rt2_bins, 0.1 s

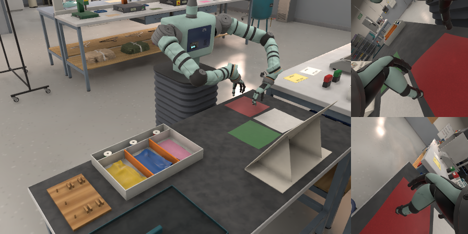R 273 168 64, 0 0 -100, 1 100 0, 60, tips 13 3 105, 18 75 105, 3 75 105. L 429 166 64, 0 0 -100, 1 100 0, 60, tips 13 -3 105, 18 -75 105, 3 -75 106. Base. Camera 1300 -1217 856, -66 56 -50, 65 76 0

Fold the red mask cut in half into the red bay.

0 128 128 121 128 128 128 65 128 128 128 128 128 128 128 128 128 128 127 120 128 128 128 66 128 128 128 128 128 128 128 128 128 128 128 128
